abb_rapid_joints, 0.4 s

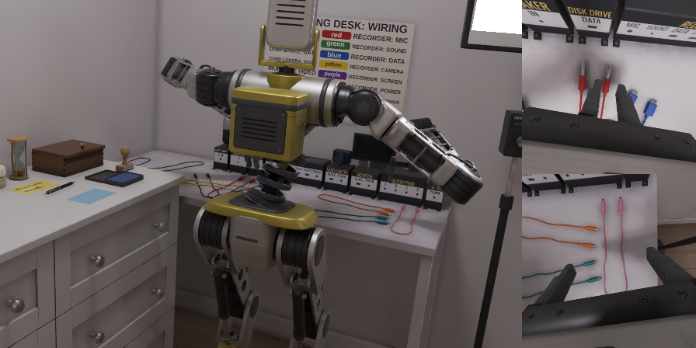R joints -8 58 6 132 53 -82 23, 384 -321 883, 46 8 -88, 17 -99 0, 110. L joints 96 53 -125 101 64 -41 54, 510 265 811, 41 -7 -91, -16 -99 0, 23. Torso joints 388. Base. Camera -1416 -510 1346, 90 35 -26, 38 -92 8
T_ROB_R: MoveAbsJ [-8.2,58.4,6.3,132.0,52.9,-82.1,22.8], vmax, fine, tool0;
T_ROB_R: g_MoveTo 110.0;
T_ROB_L: MoveAbsJ [95.7,52.7,-125.4,101.0,64.3,-41.5,53.9], vmax, fine, tool0;
T_ROB_L: g_MoveTo 23.3;
Set_torso [387.6];
Set_base [0.0,0.0,0.0];

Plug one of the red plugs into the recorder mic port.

T_ROB_R: MoveAbsJ [-8.3,58.4,6.3,132.0,52.8,-82.1,22.8], vmax, fine, tool0;
T_ROB_L: MoveAbsJ [91.1,50.8,-125.0,98.3,59.4,-39.7,58.2], vmax, fine, tool0;
Set_base [-0.2,0.0,0.0];
